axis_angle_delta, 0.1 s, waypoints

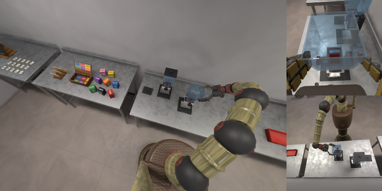R 684 -149 1051, 0 71 -71, 100 0 0, 124. Base. Camera 45 206 1926, 47 15 -87, 29 -96 0

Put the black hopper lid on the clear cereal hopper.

position: -0.1 -3.8 4.0; rotation: 0.69 -0.27 0.67 0.6
base: 0.0 0.0 0.0
